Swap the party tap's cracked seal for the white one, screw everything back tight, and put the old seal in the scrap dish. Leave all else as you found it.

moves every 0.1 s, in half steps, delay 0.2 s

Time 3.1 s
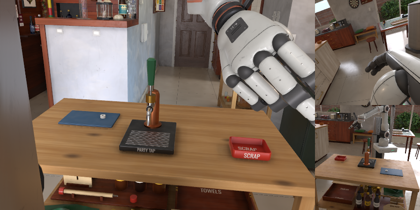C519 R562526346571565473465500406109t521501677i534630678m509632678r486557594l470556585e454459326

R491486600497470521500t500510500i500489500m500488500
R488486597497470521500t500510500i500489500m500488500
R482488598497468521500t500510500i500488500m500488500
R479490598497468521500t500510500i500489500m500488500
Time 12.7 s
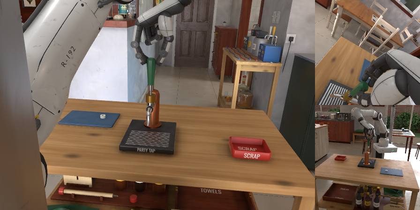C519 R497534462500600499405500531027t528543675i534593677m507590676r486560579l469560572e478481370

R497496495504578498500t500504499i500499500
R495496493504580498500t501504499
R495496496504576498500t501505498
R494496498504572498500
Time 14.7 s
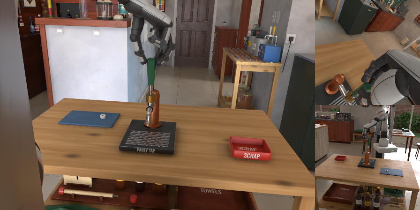C519 R496534461499600501596500529022t529548674i534590677m507591676r486560579l468560572e451462344

R500502500497580500500t493495501i500503501m501503501r500498506l501497506
R500502500497574500500t493492502i500499501m501504502r500497514l502496512
R501502498497566500500
R501502498497558500500i500496501l501499506
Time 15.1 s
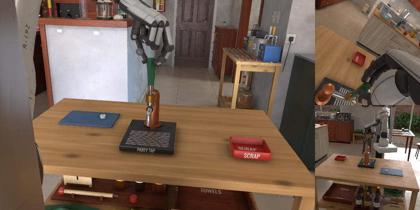C519 R496534461500600501594500467024t527546674i534591677m508591676r486560581l469559574e452471364

R500502497497538500500t500498501i500499500r500500502
Rt501512498i499494498m500494498r500500499l500500499
Rt502528492i498487495m500487495r500500496l500500496
R500500497499500502500t504539485i497481493m499482492l501501496
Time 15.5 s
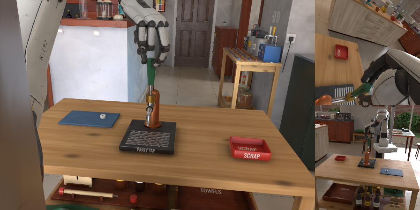C519 R496534461501600501573500432032t521538676i534590679m509594678r486557593l470555584e455481378

Rt503533487m499485494r500500496l501501496
Rt503531488i497481494m499485494r500500496l501501496
Rt503527490i497483494m500487495r500501496
Rr500501496l500501497
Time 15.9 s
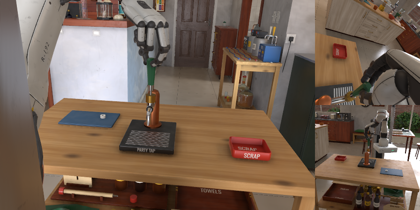C519 R496535461500600500573500431019t522548674i534588677m508589676r486557589l470556580e455482379

R498498496500488500500t502525491i497485495m500489496r500501496l500501497
R498496496500464500500t502522493i497487496m500490497r499501496l500501497
R498498496500446500500t501518494i497488496m500492497r499501496l500501497
R498498496502436501500t502521493i497487496m500491497r499501497
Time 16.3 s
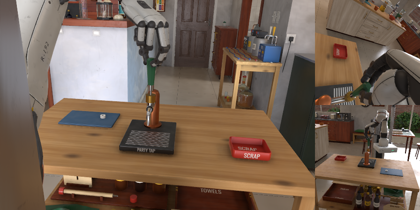C519 R496534461500600499575499434019t522547675i534587677m508589676r486558584l470558576e455481378

R497498497502428501500t502523492i498486495m500490496r500502498l500501498
R497498495503422500500t502524492i498485495
R497498495503418500500r500502499
R498498496502416501500t502523492i497486495
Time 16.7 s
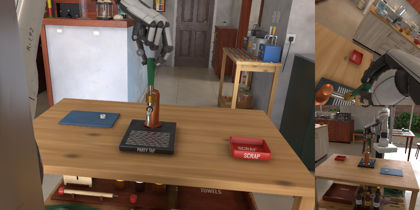C519 R496535461500600499597500475020t522547675i534587677m508589676r486559580l469559573e452470363

R498498496502414501500
R498498496504414501500
R500498494504418501500
R500498494503428503500
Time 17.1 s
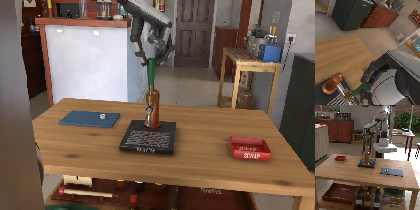C519 R496535460500600498593501538020t522547675i534587677m509589676r486561579l469559572e451462343

R500498497503436503500
R500496497504442501500
R501496496504446501500
R503498497502448501500
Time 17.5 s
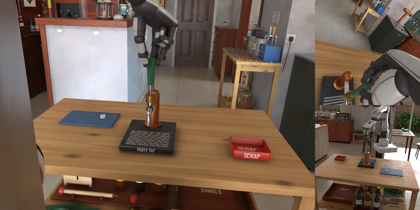C519 R496535460500600498558501581020t522547675i534587677m509589676r486561579l469559572e452460333

R501498498502450501500
R501498498500448503500
R501498498500446503500
R501498498500444503500
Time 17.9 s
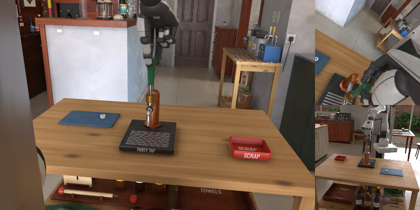C519 R496535460501600500522500598020t522547675i534587677m509589676r486561579l469559572e453460333

R501498498500440503500
R501498498500436503500
R503498500500430503500
R503498500499424502500
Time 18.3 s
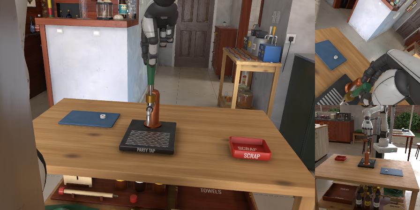C519 R497534460501600500479500598020t522547675i534587677m509589676r486561579l469559572e458462339

R503498500499422502500
R503500500497418503500
R502500501497420503500
R502500501496428502500
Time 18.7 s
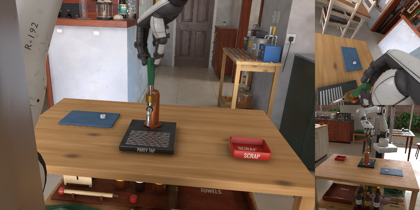C519 R497534460501600501430500571020t522547675i534587677m509589676r486561579l469559572e469468353

R502500501496434502500t501521493i497488496m500492497
R500500500496454502500t500509498i499494499m500496499
R500500500497478500500t500499500i500499500m500500499
Ri500501500m500501500
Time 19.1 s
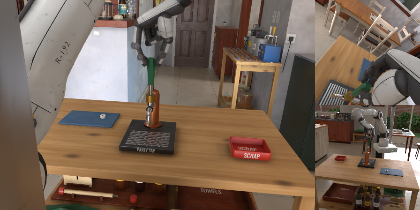C519 R497534460500600502403500523020t523547675i534588677m509589676r486561579l469559572e478481370

Rt499498500m500502500
Rt499498500i500502499m500502500
Rm500502500
hold
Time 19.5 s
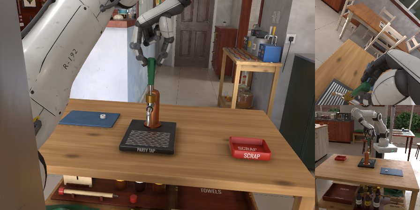C519 R497534461500600501401500513024t523545675i534590678m509590677r486561579l469559572e480485373

Rm500499500
R497498497m500499500
hold
Rr500500501l500500501
R498498496t499498501i499502501m500501501r500499502l500499502
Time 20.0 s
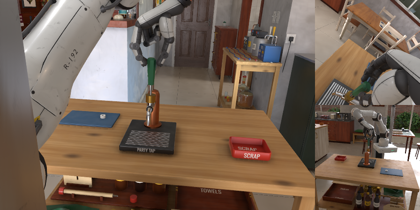C519 R497534461500600500401500513027t523543675i535591677m509591677r486561579l469559572e480485374

Rt499497501m500502501r501497509l501497508
Rt499497501m500502501r500498506l501498505
R498496496500508500500i500501500l501498507
R498496496500532500500t500498500m500501500r500498505l501499506
R498496496500556500500
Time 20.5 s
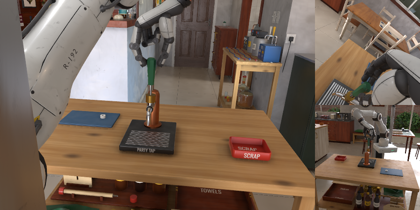C519 R497534461500600500401500513031t522541676i534593678m509593677r487558586l469557578e479485373

R498496496501570498500t500499500r500498504
R498496496501578498500r499500503
R497494495504582498500
R497494495504582498500r500501502
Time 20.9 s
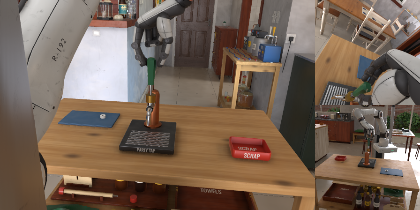C519 R497535460500600498412501547034t522539676i534594678m509594678r487556591l470556584e475475363

R495494496504578498500r500501501
R497496497505574497500
R497496497504570495500
R497496497503562497500
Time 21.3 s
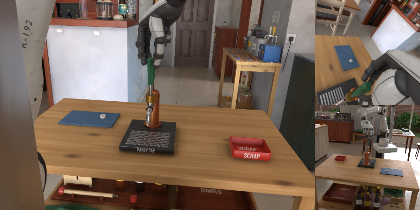C519 R497534460499600498455501589034t522539676i534594678m509594678r486557594l470556584e464465346

R497498497503558497500
R496498499503556497500
R496496499501552496500
R497496500500550497500
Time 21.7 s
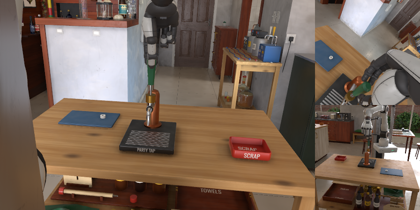C519 R497535460499600499503501600034t522539676i534594678m509594678r486557594l470556584e456461336

R497498500500550497500
R497498500500552497500
R497498500500556497500
R497498500500558497500
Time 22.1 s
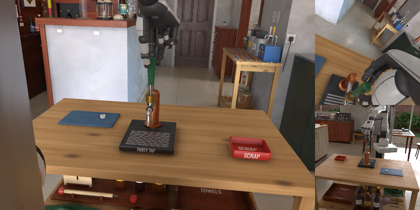C519 R496534460499600500541501591034t522539676i534594678m509594678r486557594l470556584e452460332

R497500500500564497500
R499500502497574497500
R500498503497582497500
R500498503497584497500
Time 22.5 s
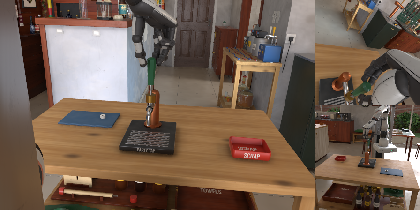C519 R496534460499600501577500564034t522539676i534594678m509594678r486557594l470556584e451460335

R499500502497584497500
R499500502498584499500
R499502502498582499500
R500502500497578500500t500503500i500497500m500497500
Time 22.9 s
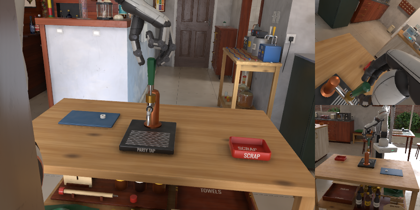C519 R496534460500600501600500507034t522539676i534594678m509594678r486557594l470556584e451464350

R500502500496570502500t500505500i500495500m500496500
R500500500496562502500m500496500
R500502500497550500500t500504500i500495500m500496500
R498502499497528500500t500504500i500501500m500499500
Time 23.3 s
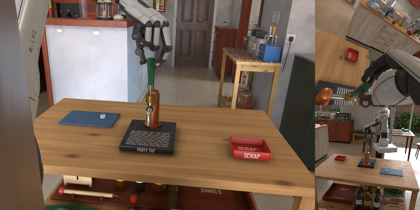C519 R496534461500600501587500450029t522541676i534591678m509591678r486557594l470556584e453475370

Rm500501500
Rt500502499i499497499m500498499
Rt500512496i498489497m500492497r500501497l500500498
R500498497500490500500t502523492i498484496m500487495r500500496l501500496
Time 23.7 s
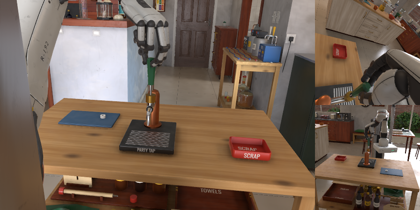C519 R496534461500600500573500432024t522545677i534591678m509591678r486557594l470556584e455482378

R500498497500468500500t502527490i498483495m499486494r500500496l501501496
R498498496500448500500m499487495r500500496l501501496
R498496496502438501500i497485495r500500496l501501496
R498496496502428501500r500501496
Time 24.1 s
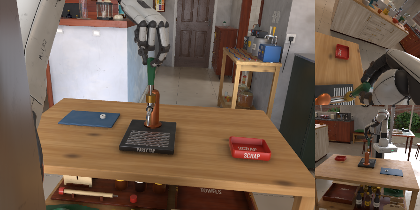C519 R496534461500600499580499440020t521547676i534588678m509588677r486557590l470556581e454479375

R498496496503424500500r500501496l500501497
R498496496503420500500t503527491r500501496l500501497
R498496496503414503500
R498496496503414503500r499501497l500501497
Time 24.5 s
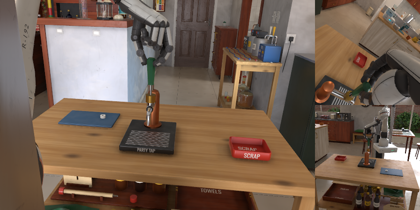C519 R496534461500600499599500488019t521547676i534588678m508587677r486558585l470557577e452468358

R498496496504414501500
R498496496504418501500r499502498l500501498
R498498496503428500500
R500498497502436501500
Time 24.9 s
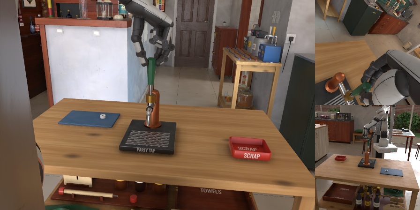C519 R496534460500600498586501551019t521547676i534588678m508587677r486559581l469559573e451461339

R500496497503442503500r500502499
R500496497503446503500
R500496497502448501500
R501498498502448501500
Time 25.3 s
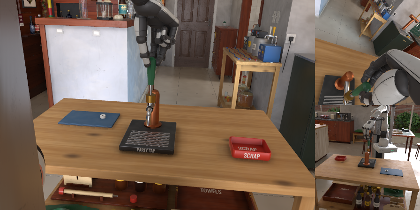C519 R496534460500600499550501586019t521547676i534588678m508587677r486560580l469559572e452460332

R501498498502448501500
R501496498500448503500
R501498498500444503500
R501498498500438503500
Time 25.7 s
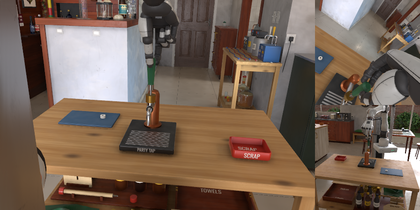C519 R497534460501600500513500599019t521547676i534588678m508587677r486561580l469559572e454460334

R501498498499436502500
R501498498499430502500
R501498498499424502500
R500498500499422502500
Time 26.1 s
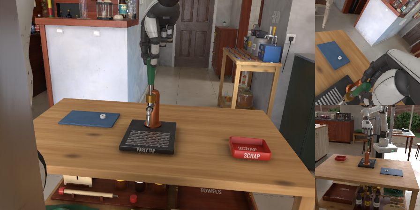C519 R497534460501600500468500595019t521547676i534588678m508587677r486561580l469559572e461463342

R500498500499420502500
R500500500499418502500
R500500500496426502500i497484495m500490496
R499500502494432500500t503526491i497485495
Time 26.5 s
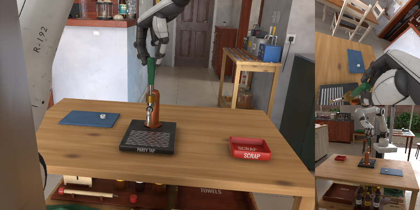C519 R497534460501600501420500560019t522547676i534588678m508587677r486561580l469559572e471471357

R497500500497452500500t501512496i499493498m500495498
R498500499497478500500t499500500i500499500m500499500
Rt499499500i500501500m500501500
Rt499499500i500502500m500502500
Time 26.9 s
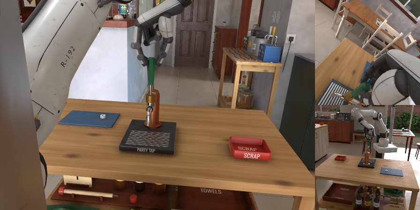C519 R497534461500600502401500516020t523546676i534588678m508587677r486561580l469559572e479483372

Rt499499500i500502500m500503500
Rt500498500i500503500m500504500
Rt500495500i499504500m500505500r500500504l500499502
Ri499503500m501503500r500496508l501497508
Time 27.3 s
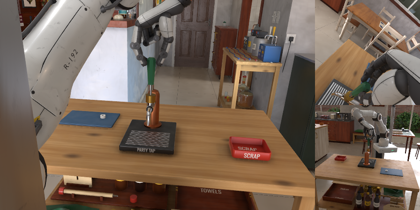C519 R497534461500600501401500513025t522544676i534591678m508589677r486561580l469559572e480485374

Rr500498505l501498506
R498498496500520500500m501501501r500498508l501497505
R498498496500546500500r500499507l501498504
R498494496501564498500
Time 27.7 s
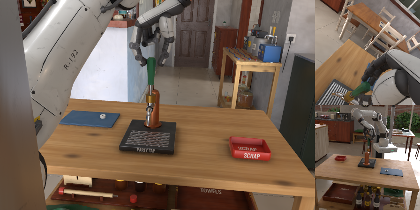C519 R497534461500600500401500513033t522539676i533594678m509593677r486558586l469557578e480485374

R498494496501574498500l501500503
R497494495503580500500r500500501
R497494495504582498500l500501502
R497494495504580495500
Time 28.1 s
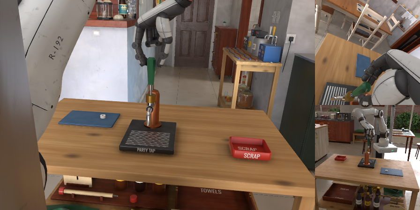C519 R497535461500600498416501554034t522539676i533594678m509594678r486557593l470554582e474474361

R497496495504576495500
R497496497504570498500
R497494497504566498500
R497496497503562497500
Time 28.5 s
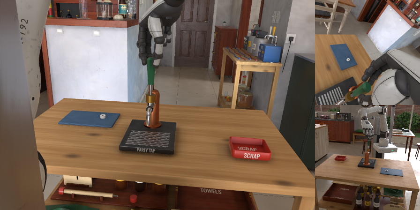C519 R497535460500600498461502592034t522539676i533594678m509594678r486557594l470555584e463464345

R496496499503558497500
R496496499501554496500
R497496497501552496500
R497496500501552496500
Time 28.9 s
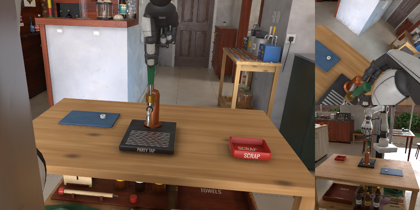C519 R497534460499600499508501600034t522539676i533594678m509594678r486557594l470555584e455461335

R497498500501552498500
R497498500500554497500
R496498499500556497500
R497498500500560497500
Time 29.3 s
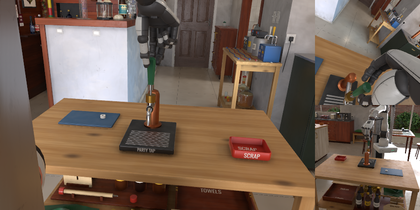C519 R496534460499600500546500589034t522539676i533594678m509594678r486557594l470555584e452460332

R499498502498570499500
R499498502498578499500
R499498502497582497500
R499500502497586497500
